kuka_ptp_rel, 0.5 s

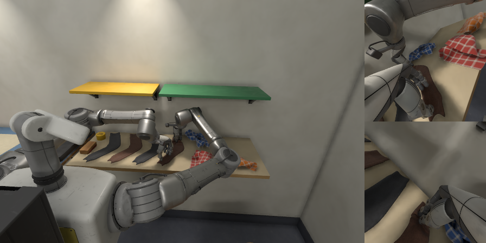R joints 59 61 -36 86 -113 72 -162, 717 -278 22, 4 1 -100, 97 23 4, 0, tips 17 41 136, 26 53 135, 8 54 136, -11 51 132. L joints 99 15 -69 88 -118 77 -112, 522 -233 31, 3 -2 -100, -88 48 -4, 46, tips 13 -19 134, 25 -82 136, 6 -82 135, -11 -82 131. Torso joints 502. Base. Camera -303 -360 622, 91 4 -42, 5 -100 2

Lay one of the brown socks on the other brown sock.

R: PTP_REL {A1 -0.04, A2 0.14, A3 0.03, A4 0.31, A5 0.04, A6 0.09, A7 0.19}
L: PTP_REL {A1 -0.13, A2 -0.43, A3 -0.28, A4 -0.95, A5 -0.14, A6 -0.09, A7 0.02}
L: GRIP(45.8)
